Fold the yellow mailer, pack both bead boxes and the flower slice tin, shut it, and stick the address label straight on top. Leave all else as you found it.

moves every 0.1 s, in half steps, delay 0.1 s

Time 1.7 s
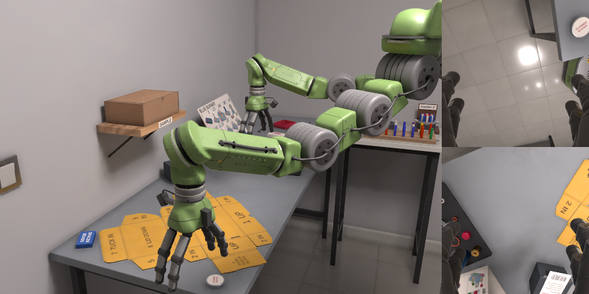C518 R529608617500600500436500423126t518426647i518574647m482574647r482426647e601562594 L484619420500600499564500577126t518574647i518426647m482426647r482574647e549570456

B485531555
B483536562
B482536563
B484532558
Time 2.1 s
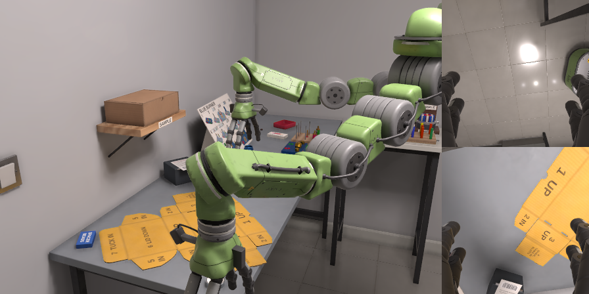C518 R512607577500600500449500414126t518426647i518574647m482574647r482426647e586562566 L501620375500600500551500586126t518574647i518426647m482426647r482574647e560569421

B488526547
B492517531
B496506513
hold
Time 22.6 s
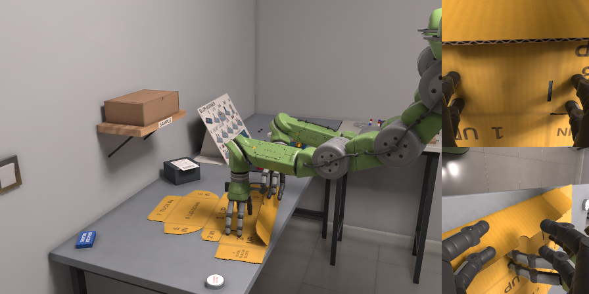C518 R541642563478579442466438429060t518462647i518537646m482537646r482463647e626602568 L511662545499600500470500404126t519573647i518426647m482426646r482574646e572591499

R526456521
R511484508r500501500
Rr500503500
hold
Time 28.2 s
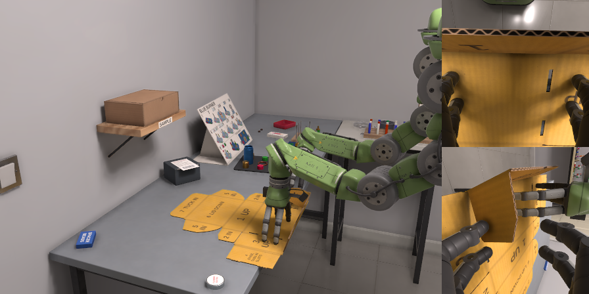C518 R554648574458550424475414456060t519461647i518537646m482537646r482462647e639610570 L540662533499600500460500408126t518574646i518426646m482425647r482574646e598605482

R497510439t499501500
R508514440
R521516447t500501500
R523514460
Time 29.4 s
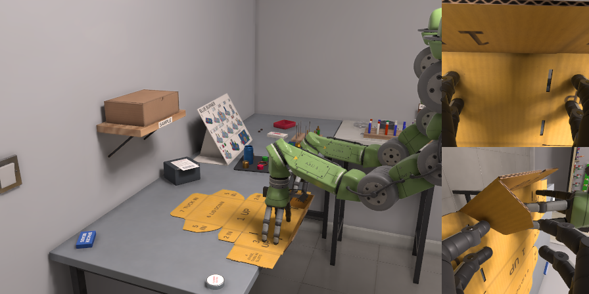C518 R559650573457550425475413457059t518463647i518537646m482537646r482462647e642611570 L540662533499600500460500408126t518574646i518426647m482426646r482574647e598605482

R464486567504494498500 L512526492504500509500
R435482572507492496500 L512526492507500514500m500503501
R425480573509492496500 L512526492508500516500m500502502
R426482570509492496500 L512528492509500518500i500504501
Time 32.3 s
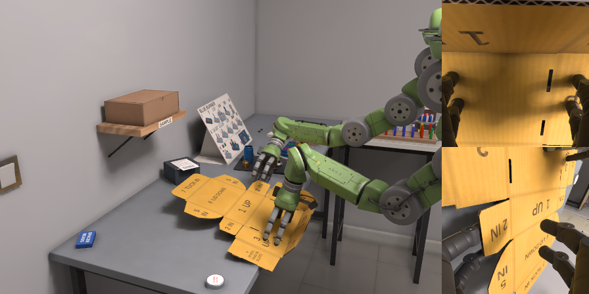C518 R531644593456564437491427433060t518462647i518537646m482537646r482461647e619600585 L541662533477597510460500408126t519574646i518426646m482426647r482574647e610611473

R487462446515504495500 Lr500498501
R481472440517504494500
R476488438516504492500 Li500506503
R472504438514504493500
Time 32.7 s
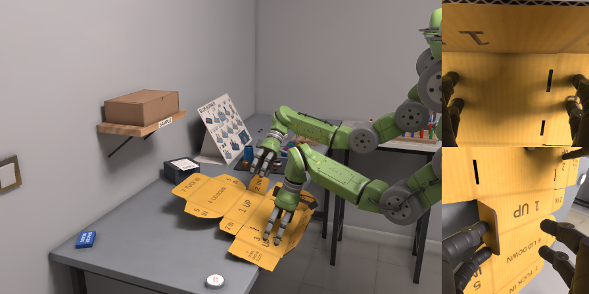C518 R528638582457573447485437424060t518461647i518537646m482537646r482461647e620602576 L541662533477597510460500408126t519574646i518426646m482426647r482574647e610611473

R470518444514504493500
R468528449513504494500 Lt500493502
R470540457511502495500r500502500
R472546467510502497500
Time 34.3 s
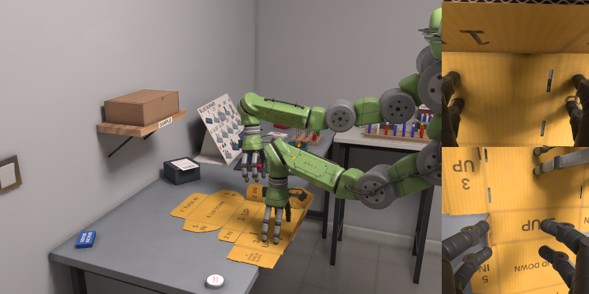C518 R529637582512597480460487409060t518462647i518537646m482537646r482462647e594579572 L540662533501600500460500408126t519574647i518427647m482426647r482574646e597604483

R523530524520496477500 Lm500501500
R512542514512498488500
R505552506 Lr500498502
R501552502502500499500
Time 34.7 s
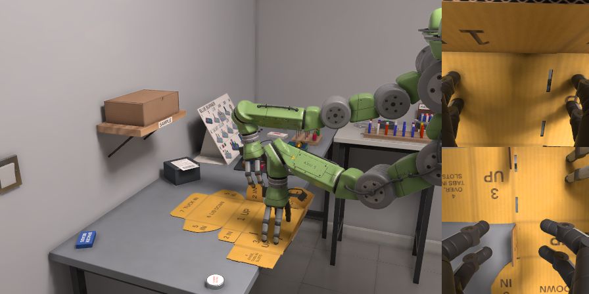C518 R533646586524597490460500408060t518462647i518537646m482537646r482462647e591578572 L540662533501600500460500408126t519574647i518427647m482426646r482574646e597605483

R498532501
hold
Lr500497501
hold
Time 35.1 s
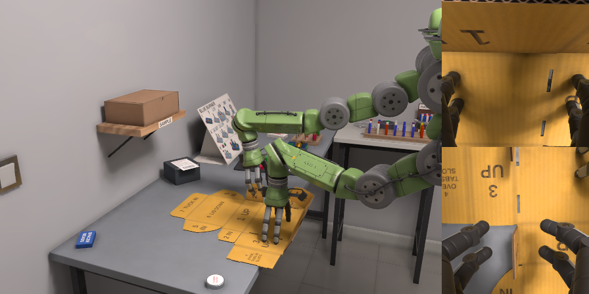C518 R532650586524597490460500408060t518462647i518537646m482537646r482462647e591578572 L540662533501600500460500408126t519574647i518427647m482426646r482575647e597605483

Rt500491500i500510501m500491501r500509500 Li500505503
Rt500486500i500514500m500494502r500506502 Lm500501501
Rt500493502i500510501m500486498r500514498 Lt500494502i500505502
Rt500496502i500507501m500486497r500514497 Lr500497501
Rt500497502i500505501m500486497r500514497
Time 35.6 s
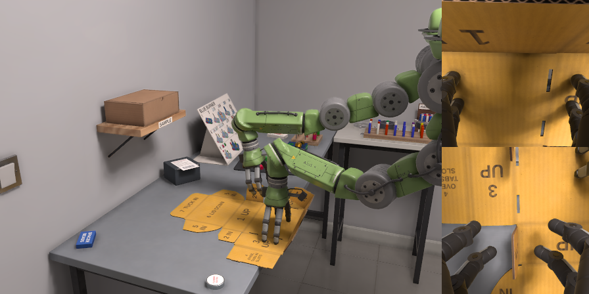C518 R532650586524597490460500408082t518451648i518549647m482527646r482472647e591579572 L540662533501600500460500408126t519574647i518426647m482426647r482574647e597604483

Rt500494501i500505501m500487496r500513496
Rt500493500i500505500m500487495r500513495 Li500505502
Rt500493500i500505500m500487495r500513495
Rt500494500i500505500m500488494r500512494 Lr500496501
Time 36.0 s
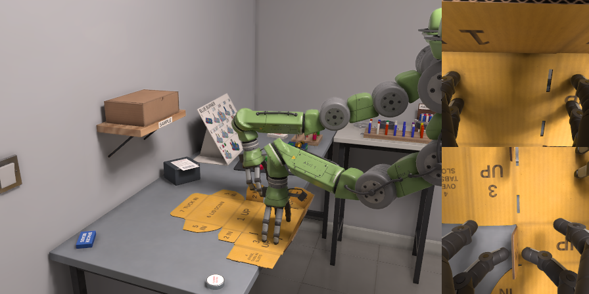C518 R532650586524597490460500408094t518445649i518555648m482511641r482488641e591579572 L540662533501600500460500408126t519574647i518426647m482426647r482574646e597604483

Rt500494500i500504500m500488494r500512494
Rt500494500i500504500m500488493r500512493
R500500500t500494499i500504500
Rt500494499i500504500
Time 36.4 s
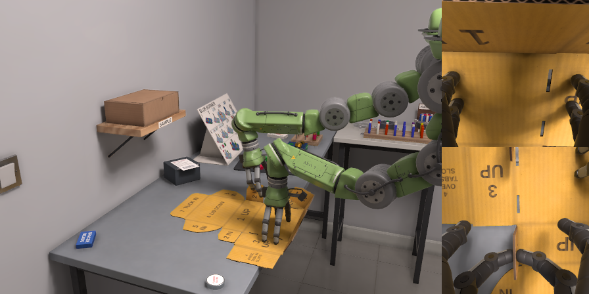C518 R532650586524597490460500408108t518437649i518560648m482507639r482492640e591579572 L540662533501600499460500408126t518574647i518426647m482426647r482574646e597604483

Rt500494499i500504500
R505498493i500504500 Li500505501m500502501r500496502
R512496488t500495499i500504500
R516496488
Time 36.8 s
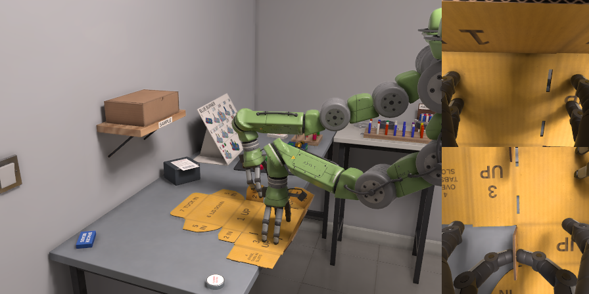C518 R533650585524597490460500408120t518430648i518565648m482506639r482492639e593581571 L540662533501600499460500408126t518574647i518426647m482426647r482574646e597604483

R517500489
R516502492 Li500504502
R516502492e517518494 Lr500496502
R520504490e519522493
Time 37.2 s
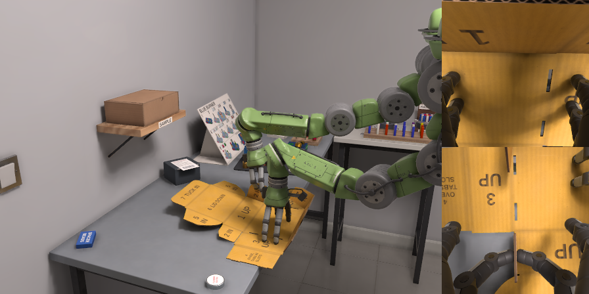C518 R536649584523597491460500408124t518427647i518567648m482506639r482493639e596584570 L540662533501600499460500409126t518574647i518426646m482425646r482574646e597605483

R523506488e523522493
R523508488500500500500 Lt500494503
R526510489501500502500 Lm500503501
R530516488504500507500
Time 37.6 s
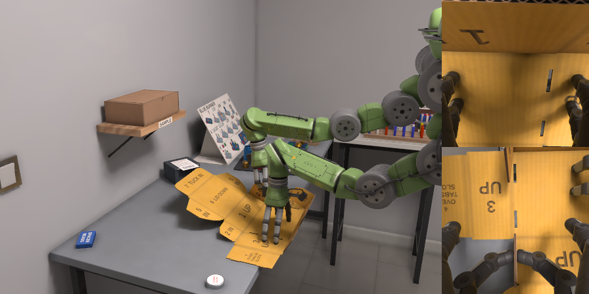C518 R540649582521597491460500408124t518427647i518567648m482506638r482492639e602589568 L540662533501600499459500409126t518574647i518426647m482426647r482574647e597604483

R531520487506500513500 Lt500494502
R535526485507500519500
R535532485509500522500t500495499i500505499 Lt500495502
R533536486511500526500 Li500503502
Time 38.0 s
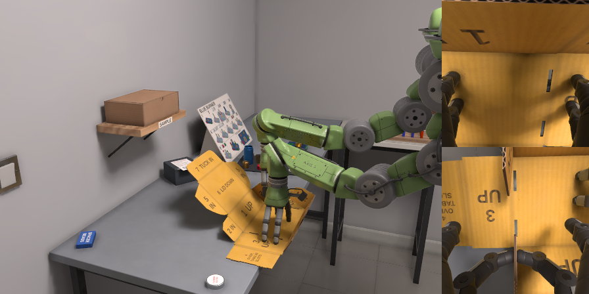C518 R545651579508600496460500408125t518427647i518568648m482506638r482493638e616601563 L540662533501600499459500409126t518574647i518426647m482426646r482574647e597604483

R528540488511500526500i500505499 Lt501495502
R526544489511500526500i500503499 Lt501496501
R521542492512498525500 Lr500495502
R512532496508500516500 Li500504501m500503502
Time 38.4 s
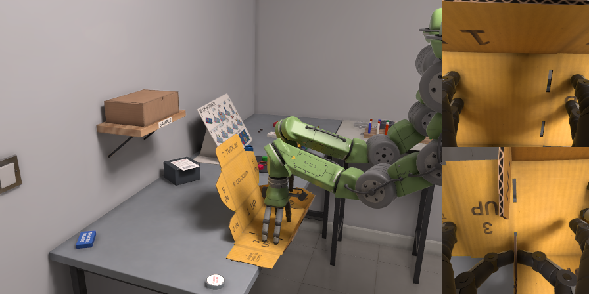C518 R551657577487599505460500408126t518422646i518573647m482506638r482493638e634611558 L541662533501600499459500409126t518574647i518426647m482426646r482574647e597604483

R502518499
Lt501497501
Li500503501
Lm500503501
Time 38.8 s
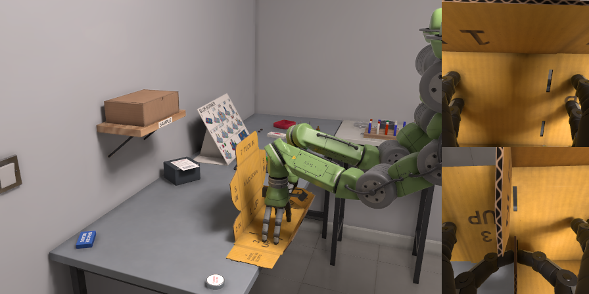C518 R552659577481598508460500408126t518422646i518574646m482506638r482493638e637612557 L541662533501600500459500409126t518574647i518426647m482426647r482574647e597604483

R498512501502500504500
R498512501504500509500
R500512500505500511500
R500510500506500513500 Lt501497501
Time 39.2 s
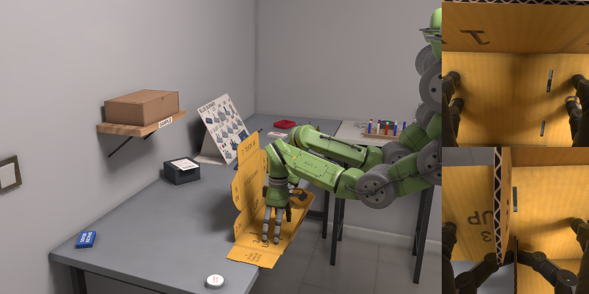C518 R552659577475596511460500409126t518422646i518574646m482506638r482493638e641614556 L541662533501600500459500409126t518574647i518426647m482426647r482574647e597604483

R501512502506500513500
R501512502506500513500
R500510500506500513500
R500510500506500513500 Li500503501
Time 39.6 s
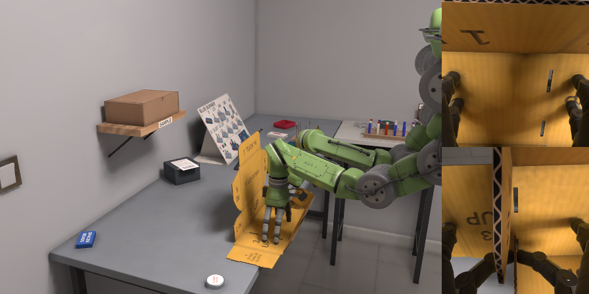C518 R552660577465593516459500409126t518422646i518574646m482506638r482493638e648616555 L541662533501600500459500409126t518574647i518426647m482426647r482574647e597604483

R498514501
R496518502502500504500 Lr500494502
R496522502t500501500 Lt501497501m500503501
R495526503t500499499i500499501 Li500502501
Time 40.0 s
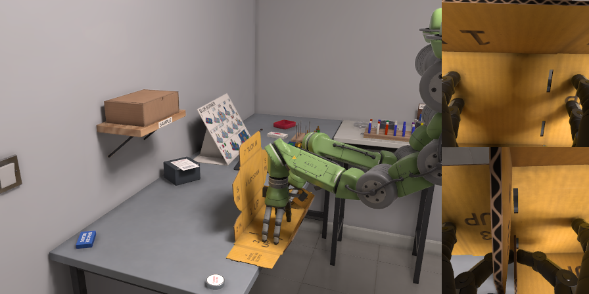C518 R552660577461590517459499409126t518422646i518575646m482506638r482493638e651616554 L541662533501600500460500409126t518574646i518426647m482426647r482575646e597604483

R495526503t500497498i500497502 Li500502500
Rt501495497i500495503
R496526502t501494497i500494503
Rt501494497i500494503 Lr500493502
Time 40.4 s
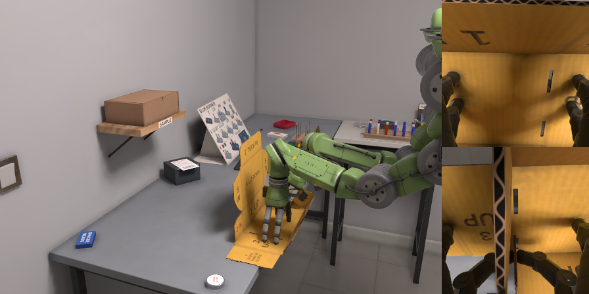C518 R552660577460590516460498408126t519418643i518575647m482506638r482493638e651616555 L541662533501600500460500409126t518574646i518426646m482426646r482575646e597604483

L505530488t501495501i500505501m500505501r500493501
Rt500508504i500499499 L495520462t500491500i500510500m500509500r500490500
R495526503504502494500t499513507i500503498 L485508438t500487501i500514501m500513501r500486501
Rt499517508i500503497 L487498451t500490500i500514501m500514501r500487500
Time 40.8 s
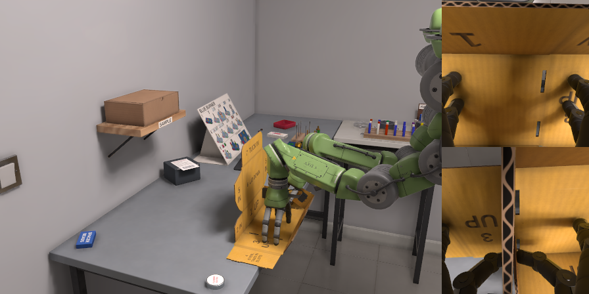C518 R551661578460590516459498409126t518417643i518578645m482506638r482493638e650616555 L539662528501600498459499409116t518565647i518434646m482430646r482564647e598605481

R496522497t500517508i500497500 L490490476t500493500i500514501m500514501r500488500
Rt502516507i500492503 L468482471508500494500t500495499i500512500m500513500r500488500
Rt503513505e500500500 L443480452516500492500t500496500i500512500m500512500r500488500e470498484
L430482439519500493500t500495500i500511500m500512500r500488500
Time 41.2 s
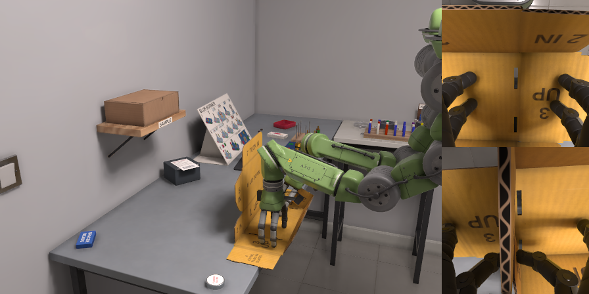C518 R551661578462591518459500409126t517422646i518580643m482506638r482493638e650616555 L533658520505600505460506409092t518557647i518449647m482447647r482550647e595604478

L429484437520500495500t500493500i500512500m500512500r500488500
L429482437520500495500t500491500i500505500m500512500r500495500
L429482437517500494500t500490500i500505500m500505500r500495500
L430480439517500494500t500490500i500504500m500505500
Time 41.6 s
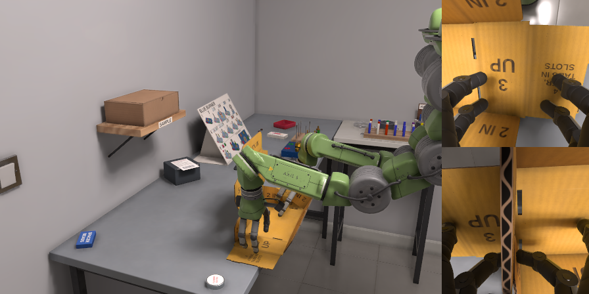C518 R551661578461591518459500409126t518422646i518580643m482506638r482493638e650616555 L517654507510598519460522411073t518548647i518459647m482460647r482540647e584601473

L427480442518498496500t500491500m500502500
L428486462514498497500t500494499i500514498m500516498r500485498
L428492486508500498500t500499500i500501500m500501500r500499500
L429500515t500499500r500502500
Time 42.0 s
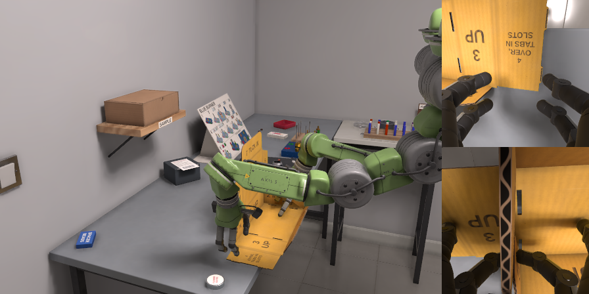C518 R551661577461591517459500409126t518422646i518579644m482506638r482493638e650616555 L502651499514595530462533414055t518539646i518468646m482469646r482531646e569594470

L433504536
L454510547
L482518549t500499500
R502524499499500498500 L506524548
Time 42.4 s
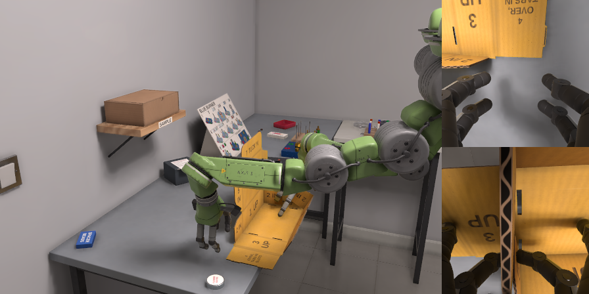C518 R551661577462591517459500409126t518422646i518579644m482506638r482493638e650616555 L492653507514595529462533414060t518539647i518463647m482462647r482538646e559587474

L524522544501500502500
L544518521
L558510500501498502500
L567504496503500505500
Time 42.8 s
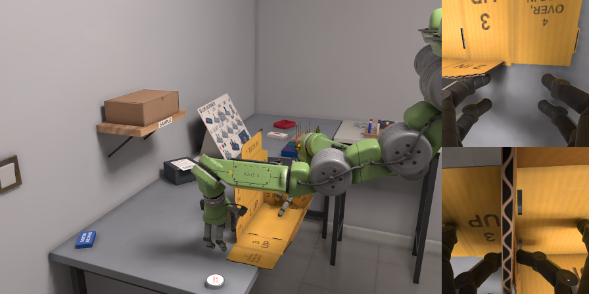C518 R551661578462591518459500409126t518422646i518580644m482506638r482493638e650616555 L500656512513595530462532413059t518538647i518463647m482462647r482538646e567594475

L572500500505500511500i500499500
L575500503505500511500
L574500506505502511500
Re502500499 L566502512507502514500e586542484
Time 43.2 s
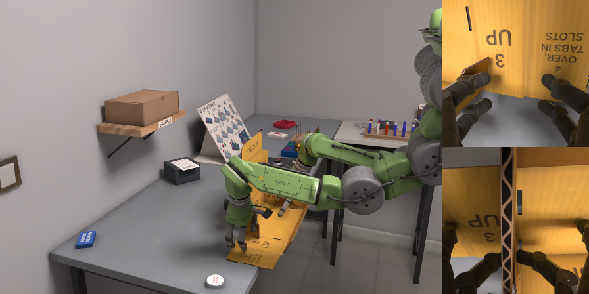C518 R551661578462591518459500409126t518422646i518580644m482506638r482493638e650616555 L516656512505594533459532415059t518538647i518463647m482462647r482538646e587604471

L557504521509500518500
L545504540511500522500
L528502556512500525500
L510500564509500522500
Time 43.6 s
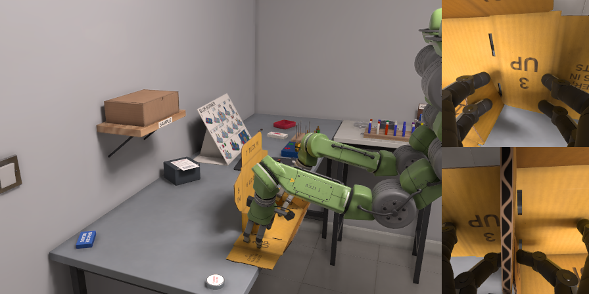C518 R551661578461591518459500409126t518422646i518580644m482506638r482493638e650616555 L525656520489591540454531417060t518538647i518462647m482463647r482538646e603611469

L494500565506500517500m500498500
L480502559504502509500
L471502546
L478500527
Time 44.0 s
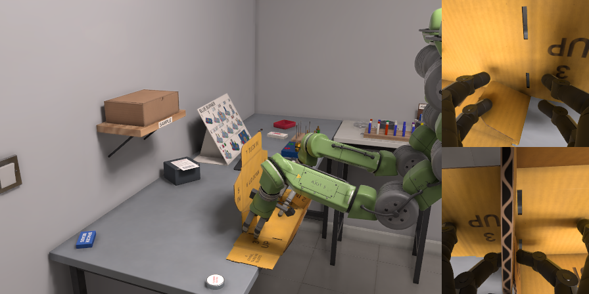C518 R551661578461591518459500409126t518422646i518580643m482506638r482493638e650616555 L522656532482588543451530418060t518538647i518462647m482463646r482538646e601611472

L489500505
L497500475503500492500
L498498450505502482500m500499500
L499496440505504479500
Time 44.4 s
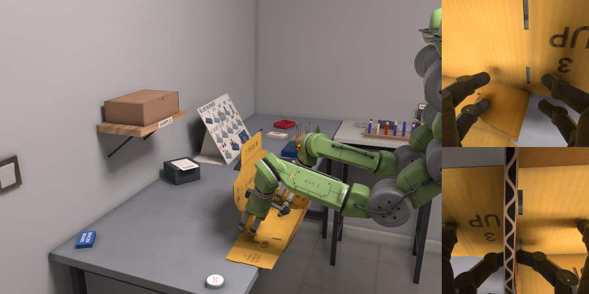C518 R551661578461591518459500409126t518422646i518580644m482506638r482493638e650616555 L521656528488589545452535419060t518538647i518462647m482461647r482538646e599610471

L497496439505504479500
L497498439505504478500
L497498444505504479500m500501500
L498498465503502487500
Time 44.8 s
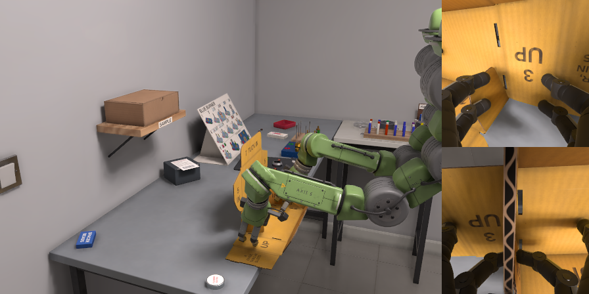C518 R551661578462591518459500409126t518422646i518580644m482506638r482493638e650616555 L521655515503587549456545423060t518538647i518462647m482461647r482538646e594608468

L498500487
L500502500499500498500
hold
hold
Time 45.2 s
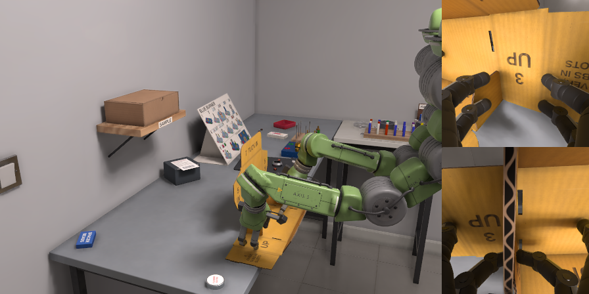C518 R551661578462591518459500409126t518422646i518580644m482506638r482493638e650616555 L521655513505587549457547423060t518538647i518462647m482462647r482538646e593607468

L498500501
L502498490504500496500
L515494468518500482500
L525490447530500470500
L528486439532500466500
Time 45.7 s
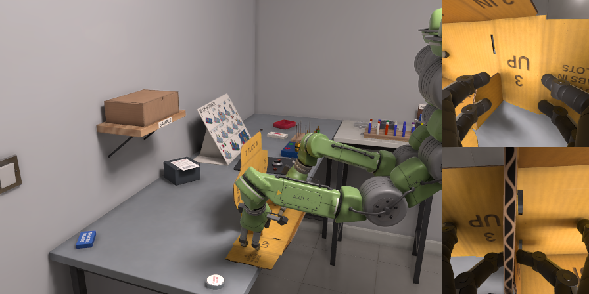C518 R551661578462591518459500409126t518422646i518580644m482506638r482493638e650616555 L524654509512581557461557427060t518538647i518462647m482462647r482538646e592606464

L532488444535500467500
L548494458537500471500
L559498480533500477500
L558504509525502483500
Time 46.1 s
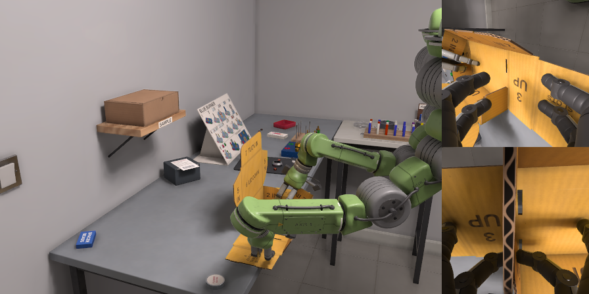C518 R551661578462591518459500409126t518422646i518579644m482506638r482493638e650616555 L533651498528559576477581445060t518538647i518462647m482462647r482538646e592604459

L547506532515502490500
L532506547
L511500548502500499500
L481490543
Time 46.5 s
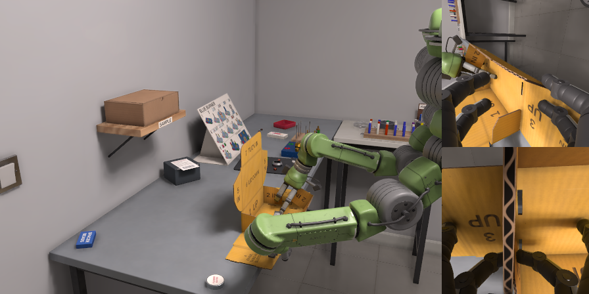C518 R551661578461591518459500409126t518422646i518579644m482506638r482493638e650616555 L542651505532550580482586453060t518538647i518462647m482462647r482538646e598606461

L460482540
L457480544
L465482551
L480486559
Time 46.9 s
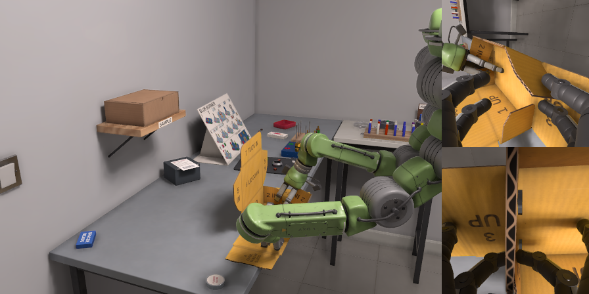C518 R551661578462591518459500409126t518422646i518579644m482506638r482493638e650616555 L535647515532550581482587454061t518539647i518462647m482462647r482538646e590604463

L497492562
L512498561t500499500
L526506556
L537514548
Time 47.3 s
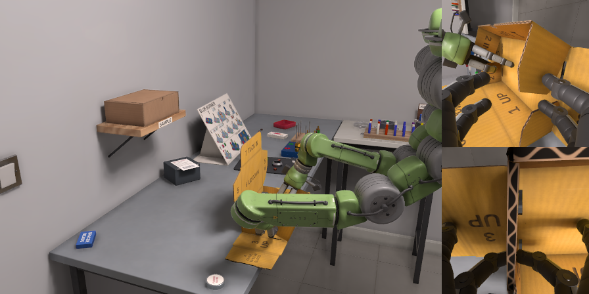C518 R551661578462591518459500409126t518422646i518579644m482506638r482493638e650616555 L536646527532550580482587453061t519539647i518462647m482462647r482538646e592605467

L545520538
L549520523t500499500
L544518512
L523512506
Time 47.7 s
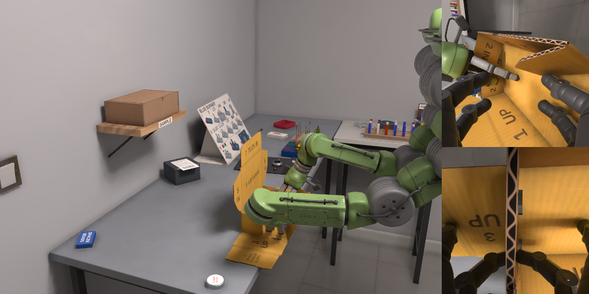C518 R551661578462591518459500409126t518422646i518579644m482506638r482493638e650616555 L545650534532550581482587453060t518538647i518462647m482462647r482538646e601608467

L499504494
L476498474
L462494459
L458492452t500501500
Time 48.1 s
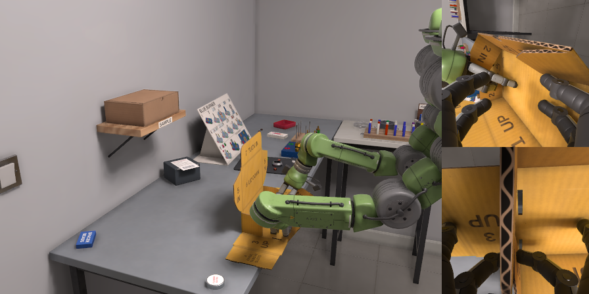C518 R551661578462591518459500409126t518422646i518580644m482506638r482493638e650616555 L544650531531550581482587454059t518537647i518462647m482462647r482538646e598608466

L458492452
L459492453t500501500
L464494460
L480498478
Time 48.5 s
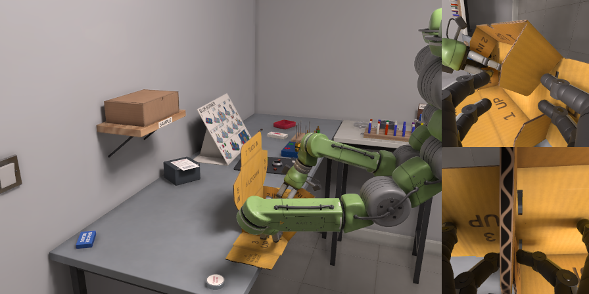C518 R551661578462591518459500409126t518422646i518580644m482506638r482493638e650616555 L535648520532549581482587454060t518538647i518462647m482462647r482538646e590605464

hold
hold
hold
hold
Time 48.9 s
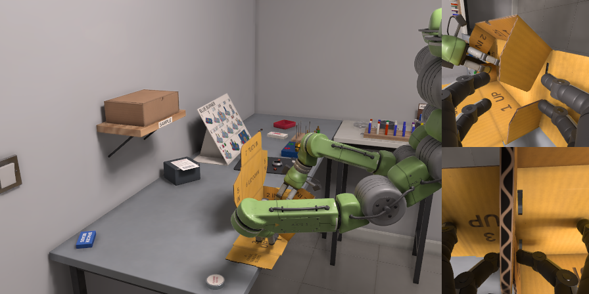C518 R551661578462591518459500409126t518422646i518580644m482506638r482493638e650616555 L534648518532550581482587454060t518538647i518462647m482462647r482538646e590605464

hold
L497502504
L496504504
L496502502
hold
